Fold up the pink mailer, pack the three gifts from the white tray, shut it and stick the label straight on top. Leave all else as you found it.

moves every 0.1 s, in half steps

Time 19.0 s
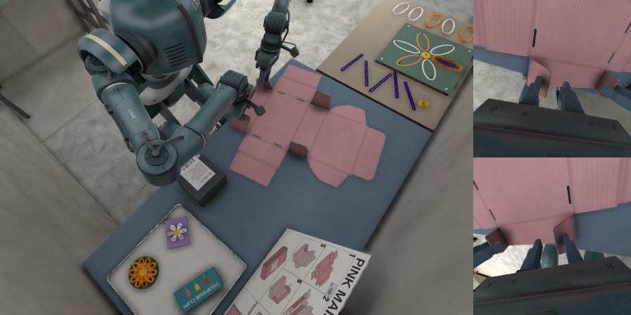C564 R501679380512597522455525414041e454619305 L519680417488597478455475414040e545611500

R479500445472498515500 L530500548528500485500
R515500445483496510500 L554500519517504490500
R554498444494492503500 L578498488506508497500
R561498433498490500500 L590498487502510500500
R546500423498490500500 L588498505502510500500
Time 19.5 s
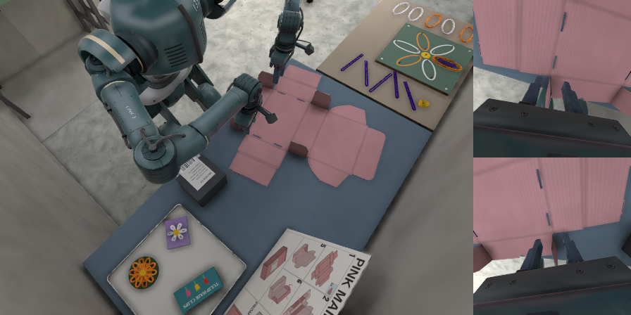C564 R507679364504600509458510410041e453616304 L536679421495599491450490414040e546609499

R519504416498490500500 L578502534500510498500
R495508411498490500500 L571508558500510498500e474508549
R482510407498490500500 L566510569500510498500e469506551
R480510407498490500500 L564510569502510498500
R479516409498490502500 L564514569502510498500
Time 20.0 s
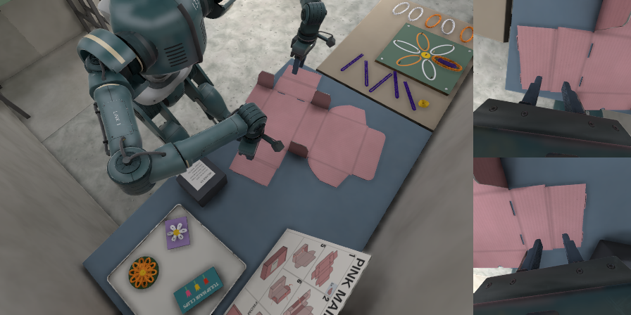C564 R506680339503600508467509406041e440617298 L555681435495600493442491419040e539611510

R480524417500492502500 L558522564502510498500
R483550441500494500500 L540548548
R488570470e484520496 L519572527500502498500
R493556489e502516502 L507558511
R498528498 L502530502
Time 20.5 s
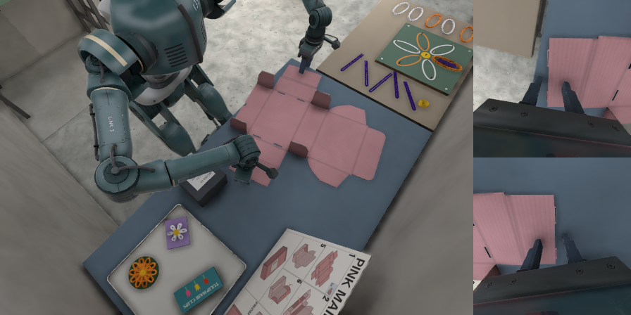C564 R503693326502600508472508404041e433621296 L564694446495600494438492422040e536615514

R500514502 L500512500
R500512500 L500510500
L500510500
hold
L500510500500500502500
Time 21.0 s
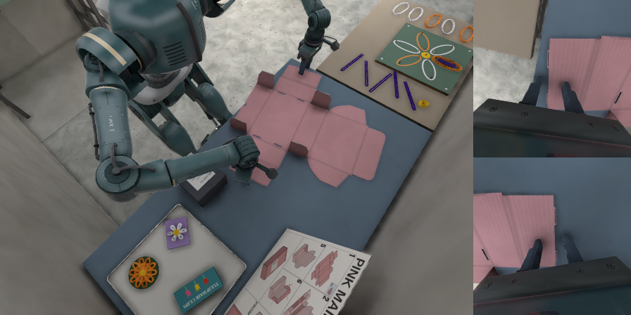C564 R503694326503600507472507404040e433621296 L564695446496600494438493422040e537614513

hold
R502510502 L498508498
R507506509 L497504492
R512500514 L494500483
R514500518 L491500477
R508502513 L492502483
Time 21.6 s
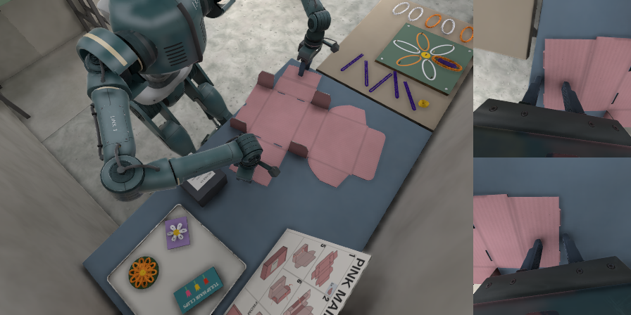C564 R504694328502600507471507404041e435622296 L564695444496600495438493422040e538614511

R505502511 L493502489
R505500509 L495500491
R503496508500500498500 L497496492496500499500
R503492508501500494500 L497492492494500497500
R503490508498502484500 L497488494487498488500
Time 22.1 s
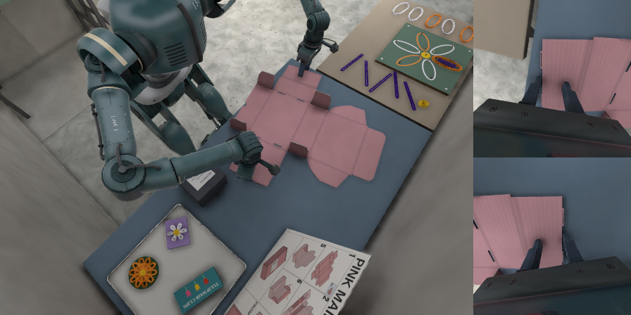C564 R505693328503600506471507405041e435621296 L563694443497600494438493422041e538614512

R505488509495506475500 L497488492482494482500
R507488509495516477500 L497488490484484482500
R511488511498526486500 L496488485489474489500
R513488512499528492500 L496488483495470495500
R512486514501524496500 L496488481496474499500
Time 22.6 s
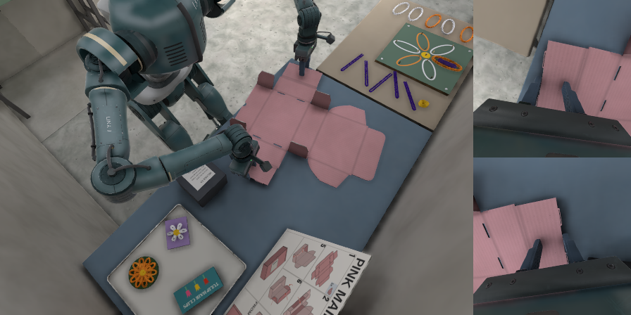C564 R506690329518598498455506411041e431621295 L563691441513598487453494412041e534615517

R512480518502514498500 L492482481496486501500
R513476524 L489474478
R515472528506500499500 L485472472495500505500
R516472532508498499500 L482474467497502508500
R519474537510496501500 L479474463497504510500
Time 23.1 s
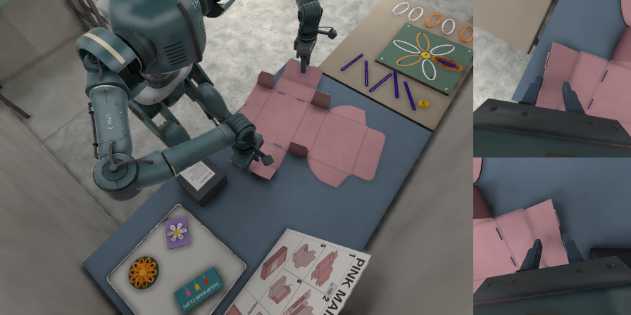C564 R508684332517599496449505414041e435618296 L562684438512599488458494409041e535613515

R519476537509494505500 L482476465499504510500
R516478534509492509500 L482478467501506510500
R516482536511492509500 L480482467502510514500e523484465
R519484537517494506500e525496509 L481486463497508520500
R521484539526496503500 L481484461489504525500
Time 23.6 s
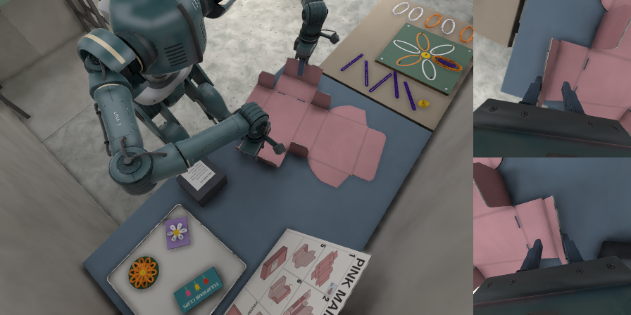C564 R512678341509599507454511412041e443617299 L557679429500599489454490412040e541611507

R519478537527498497500 L481476463483502520500
R519470539523500493500 L481468461480500514500
R523464543519500490500 L477462457478500511500
R526460550517500490500 L474460452481500510500e503486494
R527466554519500490500 L473466446481500510500e508490485
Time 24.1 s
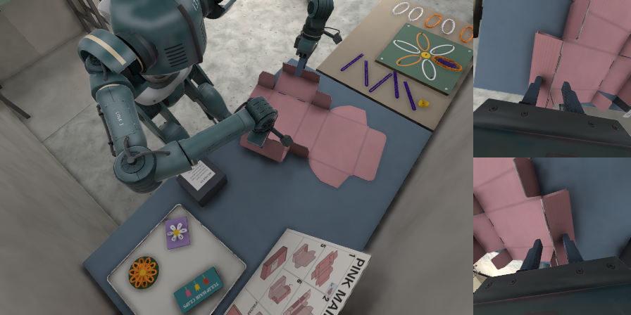C564 R518670352514595527456531416041e445617300 L551671418486595472456469416040e542609506

R529472554519500490500 L471472444481500510500e510498481
R529482554517500490500 L471482444483500510500e510498483
R528490552515500492500 L473490446485500508500
R524498547511500495500 L476498453491500505500
R519500539506500497500 L481500463494500503500
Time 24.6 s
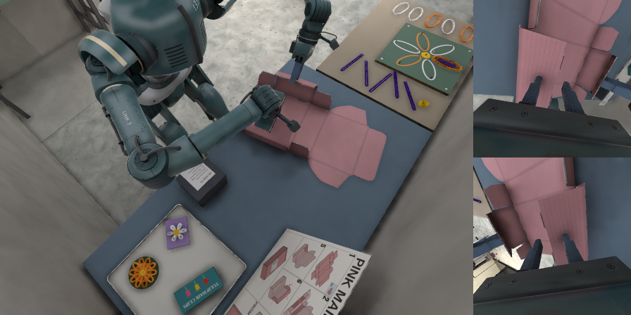C564 R525665366521589541459546421041e451620303 L544666404479589460459455421040e545609500

R511502522 L488502480
hold
hold
L500500500
R499500496498500502500 L502500502502500498500
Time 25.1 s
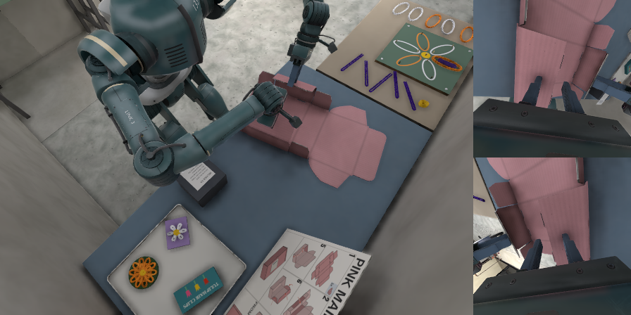C564 R527665369522588542459547422040e452620304 L542666401478588458459453422040e546609498

R493494477489500505500 L514494518511500495500
R484490456481500510500 L526490536519500490500
R475492440472500515500 L534492553528500483500
R466500433465500518500e498458500 L536500565535500482500
R464506431463500519500e496458499 L535506571537500483500
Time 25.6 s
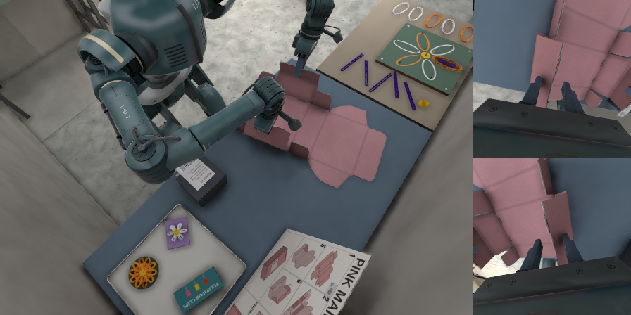C564 R520664355510598519455522413041e452613303 L550665414490597480455478414040e545605499

R464508433467500518500 L536508569535500482500
R471498444474500515500 L529498558526500485500
R477482463481500510500 L523484537519500490500
R483466508486500500500 L517468492512500500500
R483460552489500491500 L517460448509500505500e523466432
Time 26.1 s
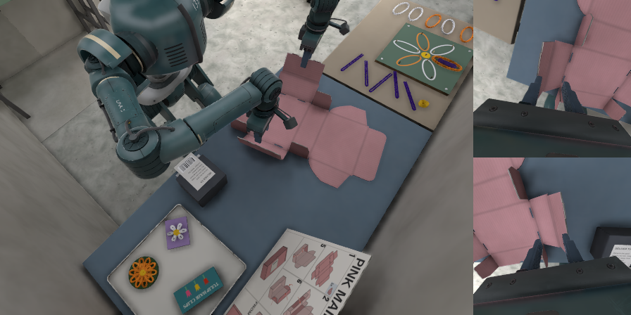C564 R514659348504600500454501411041e451606304 L557660421497600499454498411040e545602497

R472480579492500487500 L526478421507500509500e528468407
R459510585494500487500 L537508414505500509500
R446536574494500487500 L552536426505500509500
R436552558494500487500 L562554443505500509500
R438554544494500487500 L560556457505500509500
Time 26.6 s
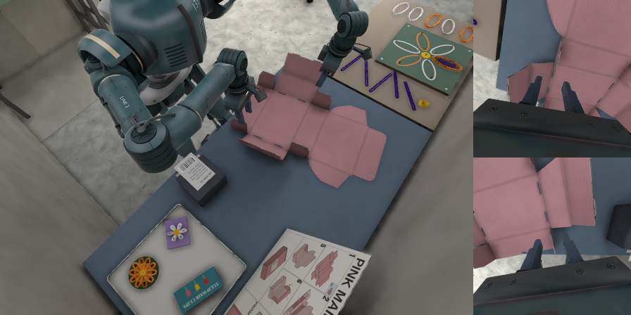C564 R500666367516598492454501411041e454604306 L570667402488599506454500411040e552601472

R449546536494500487500 L553550466505500509500
R462534525494500487500 L539536477505500509500
R474522517493500489500 L524524485503500506500
R487510508 L513512494501500504500
R498502504498500498500
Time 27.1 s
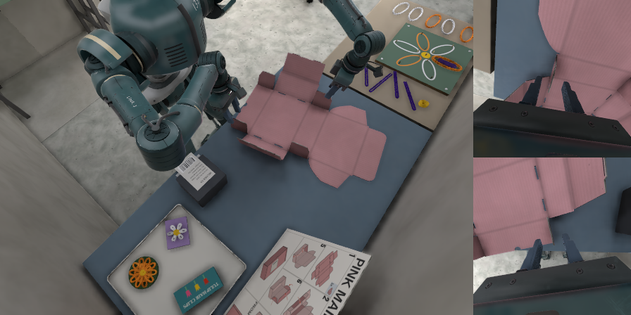C564 R493673372525596487454500411041e458607308 L577673398482598509454500411040e553608458

R500500500
hold
R500504498 L500504500
R504522499495500491500 L497522496503500506500
R510540499490500483485 L493540493506500513485
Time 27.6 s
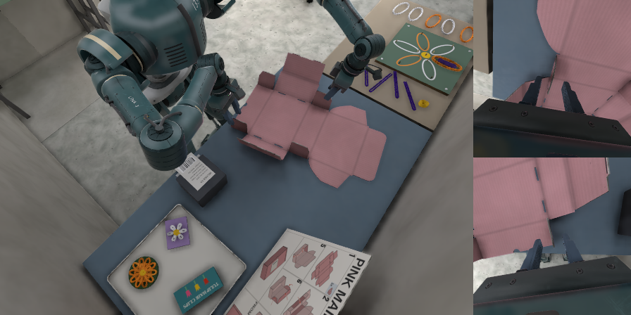C564 R493676372530594484454500411041e459608309 L576677397478597511454500411039e553609457

R512542500490500481500e522518515 L491544495508500513500
R512534500492500483500 L490538499507500511500e498520471
R510522501493500489500 L492524501503500506500
R508512501497500494475 L496514501501500504475
R504506501
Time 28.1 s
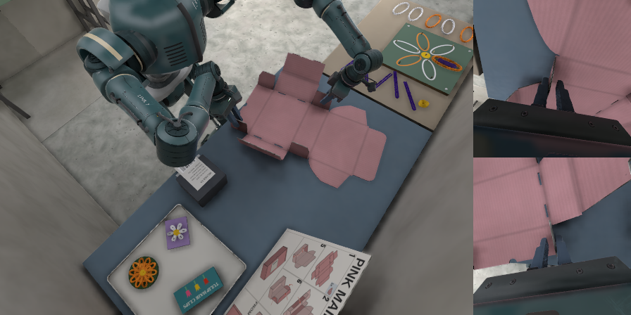C564 R496683372540589479454500411012e464612313 L575684397471595515454500411012e552614451

R500502500
hold
R502500500502500502500 L500498498498500498500
R504496499505500511500 L498496500495500491500
R508494497510500519500 L494494503492498483500
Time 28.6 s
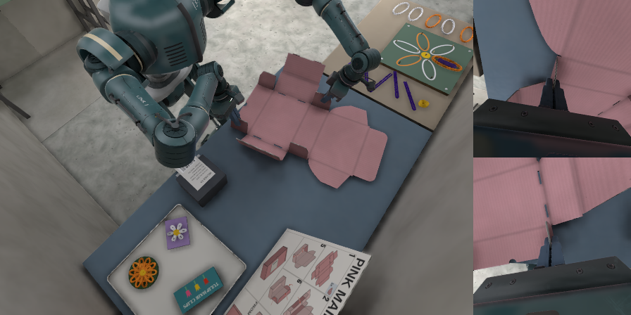C564 R497682372535592481453499411002e463611312 L574684397476596514453501412002e552614453

R513490494516500532500 L489490507485498472500
R519488490523500543500 L487488508480498465500
R524490489526500548500 L485490510479498461500
R524490489528502550500 L482492512477498459500e493470572
R524494489530502552500 L480494512477500457500
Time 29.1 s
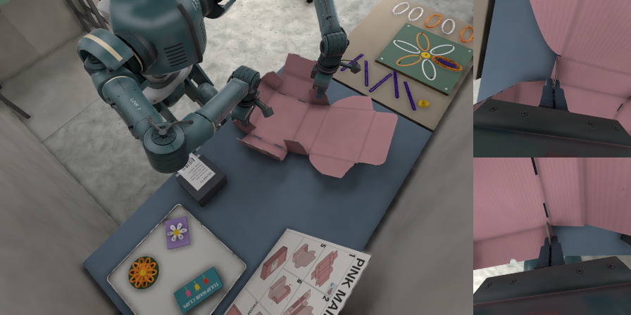C564 R503679369494600503454500411002e460611309 L570681400512599495454501411002e553606472

R524496487527500554500 L480496512477500457500
R526500487527500554500 L480500512477500457500
R524504487528500552500 L480502514477500457500
R522508489526500550500 L480504512479500461500
R519510490522500545500 L483506510482498465500
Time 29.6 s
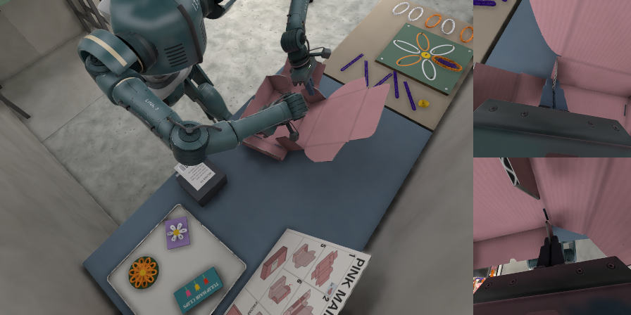C564 R509680365449582527454500411002e469621318 L564680403549584475454500411002e550606485

R515508492518500535500 L487506508485498472500
R511506495513500524500 L493506505490500481500
R506502499506500513500 L498504502495500491500
R502502500
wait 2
R500502502503502504538
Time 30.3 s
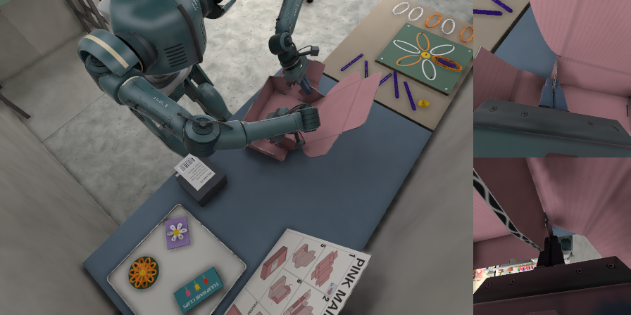C564 R511681364439572531455500411002e474627325 L562680404558576470454500411002e550610486

hold
hold
hold
hold
hold
hold
